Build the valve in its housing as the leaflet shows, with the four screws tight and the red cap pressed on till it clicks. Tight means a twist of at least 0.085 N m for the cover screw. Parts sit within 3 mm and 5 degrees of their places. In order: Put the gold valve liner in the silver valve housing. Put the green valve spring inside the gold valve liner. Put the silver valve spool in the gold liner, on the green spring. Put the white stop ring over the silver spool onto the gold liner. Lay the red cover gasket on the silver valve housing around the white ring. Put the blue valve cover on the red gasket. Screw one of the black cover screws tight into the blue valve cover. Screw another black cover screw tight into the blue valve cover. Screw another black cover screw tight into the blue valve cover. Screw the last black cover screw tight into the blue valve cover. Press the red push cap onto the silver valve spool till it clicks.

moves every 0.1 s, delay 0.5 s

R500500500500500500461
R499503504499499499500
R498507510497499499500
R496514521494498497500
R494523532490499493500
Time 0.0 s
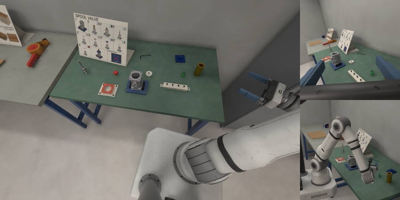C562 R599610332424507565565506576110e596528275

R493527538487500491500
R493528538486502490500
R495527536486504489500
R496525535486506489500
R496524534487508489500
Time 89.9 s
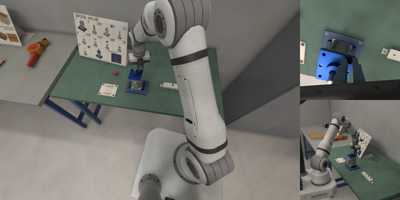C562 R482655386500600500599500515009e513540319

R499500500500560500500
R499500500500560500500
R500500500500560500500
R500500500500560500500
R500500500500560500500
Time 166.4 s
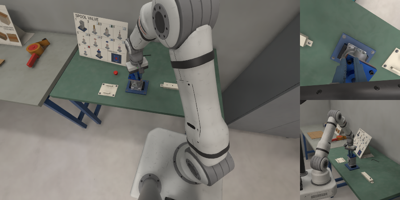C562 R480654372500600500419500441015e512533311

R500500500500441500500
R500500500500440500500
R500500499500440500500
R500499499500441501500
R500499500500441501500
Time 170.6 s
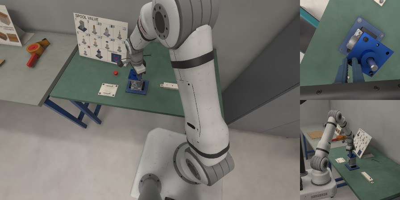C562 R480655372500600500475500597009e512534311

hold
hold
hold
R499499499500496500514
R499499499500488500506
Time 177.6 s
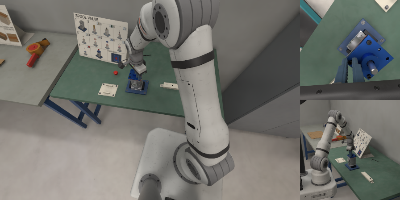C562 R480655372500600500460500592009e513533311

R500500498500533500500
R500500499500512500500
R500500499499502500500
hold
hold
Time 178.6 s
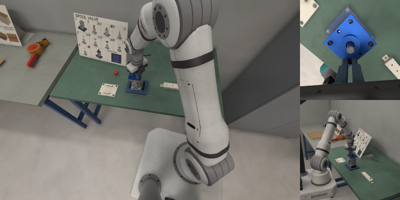C562 R480655372500600500575500566008e513534311

hold
R500491500
R502483500500499500500
R516481501501493501500
R532484502502485501500
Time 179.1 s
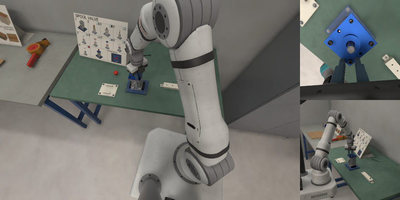C562 R480655372500600500575500566020e512533312

R544493504501476500500
R548503503500470499500
R547510503500466499500
R545511503501464500500
R542511503501463499500
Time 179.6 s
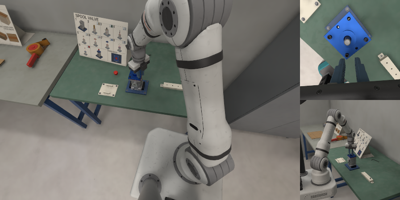C562 R485648372499600501570500572020e516530309

R540512503501463499500
R538513503500463499500
R538513502501463499500
R537514502501462498500
R537516502501462498500
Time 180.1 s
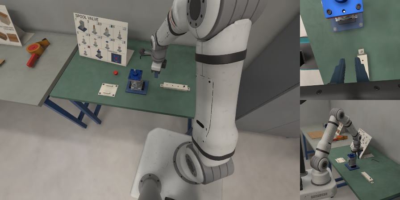C562 R512652374499600502510498599020e529528310

R538518503500463498500
R539519503500463498500
R540523503500463499500
R540527502499465499500
R536533501498469499500
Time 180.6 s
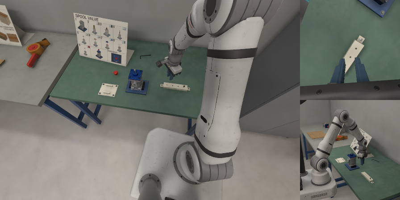C562 R533660375499600504444497582020e538530315

R528537501498474499500
R515532500498485499500
R505522500499495500500
R500510500500499500500
hold
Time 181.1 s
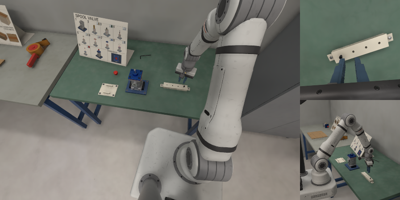C562 R554674377500600502405499531020e549538324

hold
hold
R500500500500500500480
hold
hold
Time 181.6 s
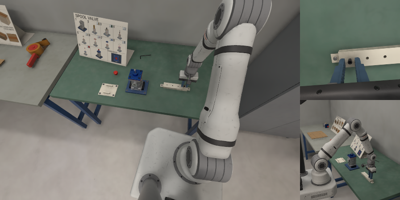C562 R558684377500600500402500518020e552545331

hold
R500499499
R500491500
R499482501500498500500
R492469501500490500500
R484460502500481500500
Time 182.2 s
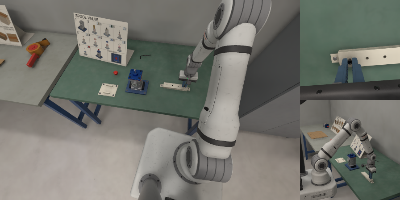C562 R558684377500600500402500518008e552545331

R474460503500471500500
R466465504500465500500
R463472506500462500500
R463476505499462501500
R464480504499462501500
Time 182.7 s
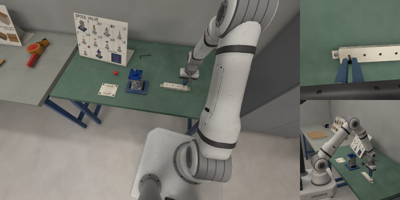C562 R555674377500600500400500507008e549538324

R465482505500461501500
R465483505500461500500
R466485504500462500500
R466486505500462501500
R465487505500462501500
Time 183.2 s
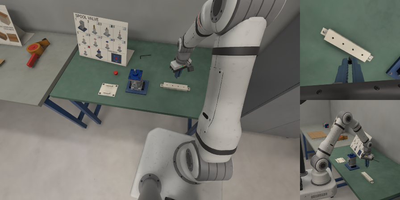C562 R537657380500600500417500444008e539531316

R465487505500461501500
R465488504500461500500
R464489504500462500500
R462490505500462501500
R461491505499462501500
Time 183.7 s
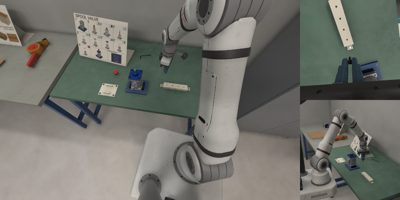C562 R518649382500600500476500403008e530530313

R460492505499462500500
R457494506500461500500
R454497506500462501500
R453504506500464501500
R456512506500469501500
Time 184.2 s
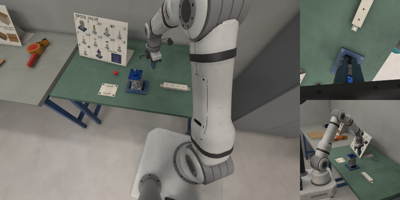C562 R498643385500600500547500412008e522532313

R471516504500479501500
R487516501500489501500
R497510500
hold
R501500500500500500500
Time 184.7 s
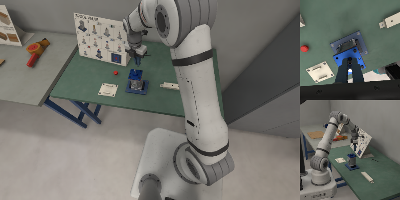C562 R474642388500600500593500463008e509539317

R501499500
hold
R500501500
R500503500
R500504500
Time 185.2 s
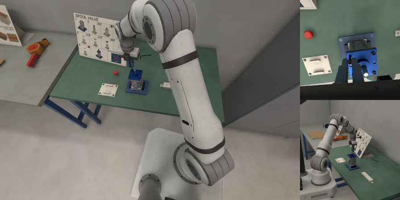C562 R468648388500600500597500477008e507542319

R500505500
R500505500
R500505500
R500505499
R500506499
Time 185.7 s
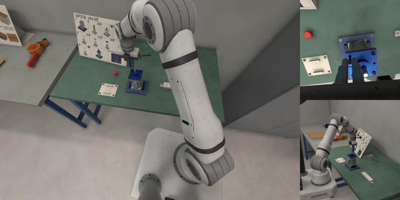C562 R468648388500600500597500477008e507542319

R500506500
R500505500
R500504500
R501505499
R500504500
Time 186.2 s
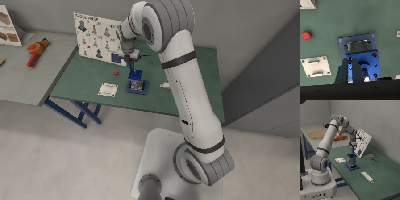C562 R468651388500600500597500477008e506544320

R500500500
hold
hold
hold
hold
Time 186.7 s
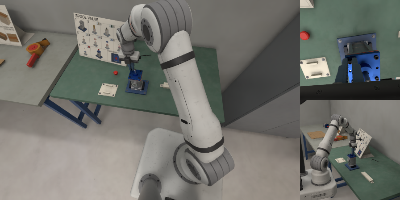C562 R468654388500600500597500477008e506544321

hold
R500500500500525500500
R500501500500549500500
R500501500500558499500
R500501500500559499500
R500501500500559499500
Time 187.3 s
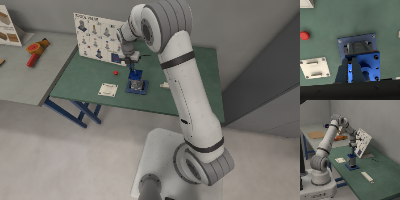C562 R468654388500600500597500477008e506544321

R500501500500559499500
R500501500500559499500
R500501500500559499500
R500501499500559499500
R500501499500558499500
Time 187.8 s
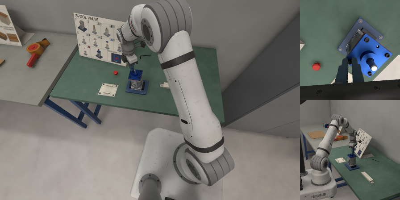C562 R468654389499600500531500405008e506544321

R500501499500558499500
R500501499500559500500
R500501499500559500500
R500501499500559499500
R500501499500559499500
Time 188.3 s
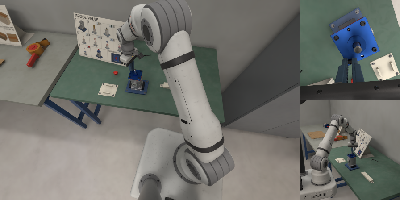C562 R468654388500600500429500429008e506545321

R500501499500559499500
R499501499500559500500
R499501499500559500500
R499501499500559500500
R499501499500559499500
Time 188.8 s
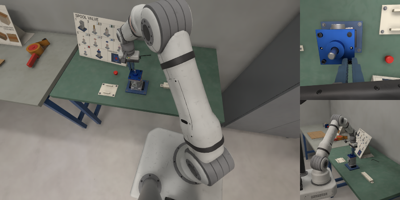C562 R468654389500600500402500521008e506544321

R499501499500559499500
R499501499500559500500
R499501499500559500500
R499501499500555500500
R499501499500534500500
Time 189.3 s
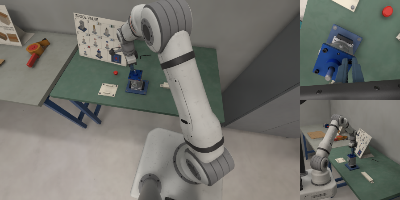C562 R468654388500600500486500599008e506545321

R499500499500512500500
hold
R499500499500500500500
hold
hold
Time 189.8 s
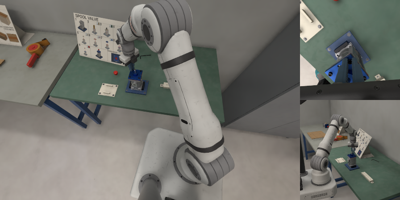C562 R468654388499600500573501569008e506544321

R499500499500495500515
R499500499500488500507
R499501500500472500500
R500500500499457500500
R500499500499447501500
R500499500500442501500
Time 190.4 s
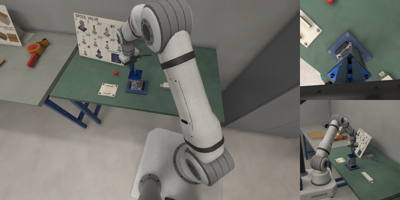C562 R468654388499600500573500568010e506544321

R501500500500441501500
R500500500500440501500
R500500500500440500500
R500499500500441500500
R500499500500441501500
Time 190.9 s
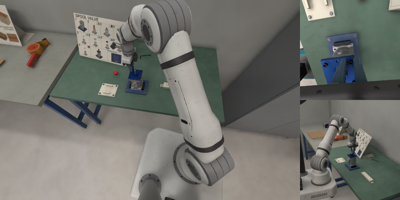C562 R468654388500600500501500600015e506545321

R500500500499440501500
R500500500499440500500
R500500500500441500500
R500500500500441501500
R500499500500440501500
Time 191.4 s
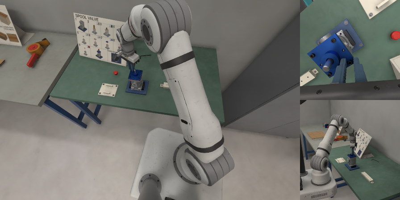C562 R468654388499600500411500545015e506544321

R500500500500440501500
R500500499500441500500
R501500500500441500500
R500499500500441501500
R500499500500441501500
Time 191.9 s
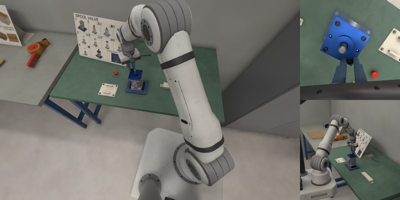C562 R468654388500600500421499439015e506545321

R500499500500440500500
R500500500500440500500
R500500500500440501500
R500500500500441501500
R500499499500441500500
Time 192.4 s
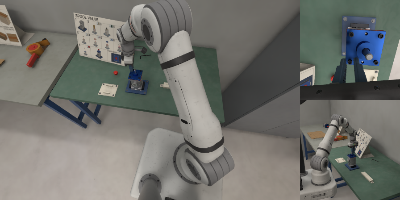C562 R468654388499600500519500402015e506544321

R500500499500440500500
R500500500500444501500
R500500500500466501500
R500500500500488500500
hold
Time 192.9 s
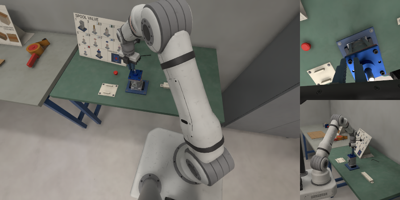C562 R468654388499600500593501464015e506544321

hold
R500499500500505500485
R500499500500512500500
R500500500500527500500
R499500500500543500500
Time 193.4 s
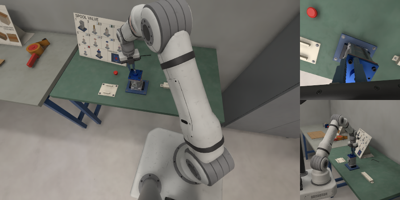C562 R468654388500600500596500528015e506544321

R499500500500553500500
R499500500500558499500
R499500500500560499500
R499500500500559499500
R500500500500559500500
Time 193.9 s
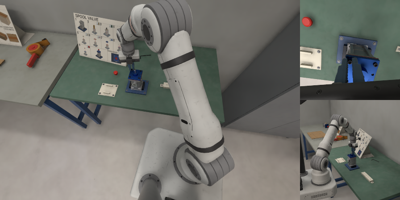C562 R468654388499600500599501489009e506544321

R500500500501560500500
R500500499500560499500
R500500499500559499500
R500500499500559499500
R500500499500560500500
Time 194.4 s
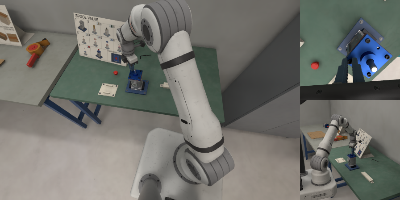C562 R468654388499600500535500406009e506544321

R500500499500560500500
R500500499500560500500
R500500499500559500500
R500500499500559499500
R499500499500560499500
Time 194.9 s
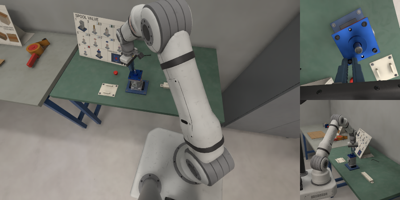C562 R468654388500600500431500428009e506544321

R499500499500560500500
R499500499500559500500
R499500499500559500500
R499500499500560500500
R499500499500560500500
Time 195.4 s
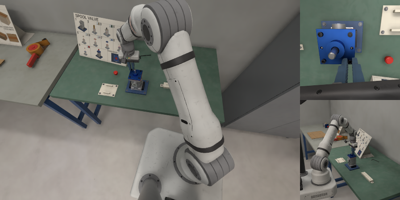C562 R468654388500600500405500530009e506544321

R499500499500560500500
R499500499500559500500
R499500499500559500500
R499500499500556499500
R499500500500535500500
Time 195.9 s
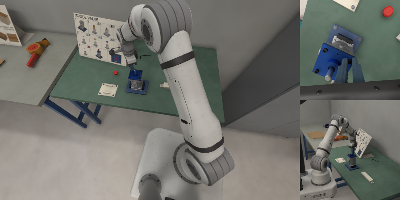C562 R468654388500600500486500599009e506545321

R499500500500512500500
hold
hold
R499500500500496501515
R499500500500488501506
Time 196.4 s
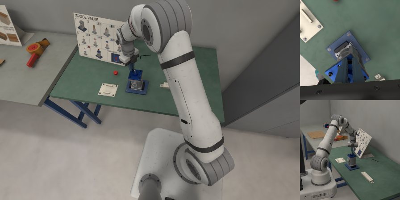C562 R468654388500600500573500568009e506545321

R499500500500472500500
R500500500500457500500
R500500500500447501500
R501499500499443501500
R500499499499441501500
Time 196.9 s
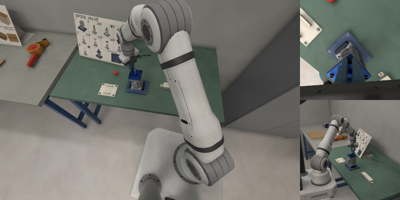C562 R468654388499600500569501573012e506545321

R500500500500440501500
R500500500500440501500
R500500500500441500500
R500500500500441500500
R500500500500440501500
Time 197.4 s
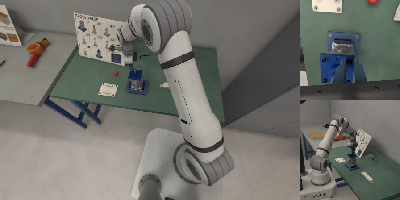C562 R468654388500600499480501598015e506545321

R500499500500440501500
R501499500500441500500
R500500499500441500500
R500500499499440500500
R500500500499440500500
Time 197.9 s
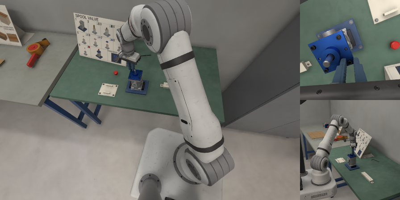C562 R468654388500600500403500524015e506545321

R500500500500441501500
R500500500500441501500
R500499500500440500500
R500500500500440500500
R500500500500441501500
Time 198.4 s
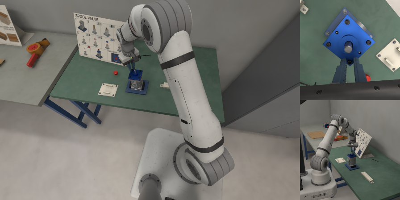C562 R468654388500600500436500423015e506545321

R500500500500441501500
R500499500500440501500
R500500500500440500500
R500500500500441500500
R500500499500441501500
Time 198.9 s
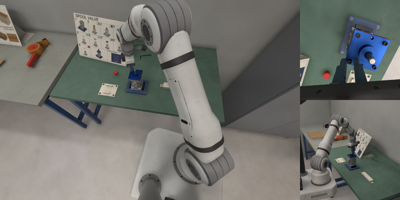C562 R468654388500600500541500409015e506545321

R500499500500445501500
R500499500500465500500
R500500500500487500500
hold
hold
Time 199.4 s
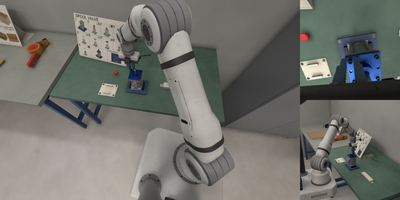C562 R468654388499600500600501497015e506544321

R500499500500505500485
R500500500500512500500
R500500500500527500500
R500500500500543499500
R499500499500553499500
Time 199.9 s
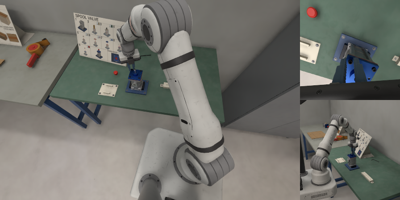C562 R468654388499600500596501528015e506544321

R499500499500557500500
R499500499500559500500
R499500499500560500500
R499500499500560499500
R499500499500560499500
